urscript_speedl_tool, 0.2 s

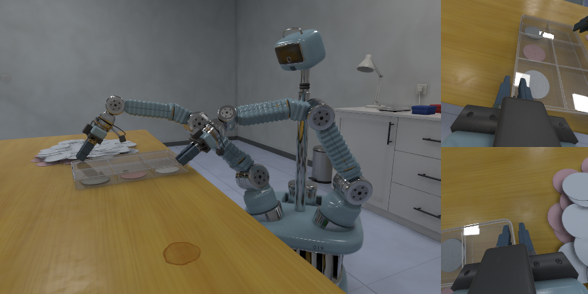R -515 246 1034, -54 79 -29, -47 0 88, 20. L -137 246 955, -72 57 -38, -47 0 88, 20. Camera 296, 0 21 98, 100 2 0

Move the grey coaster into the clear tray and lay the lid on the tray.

speedl(in_tool([0.037, -0.003, -0.049, 0.00, -0.02, -0.02]), a=5) # right
rq_move(200) # right
speedl(in_tool([0.045, -0.002, -0.036, 0.00, 0.00, 0.00]), a=5) # left
rq_move(200) # left
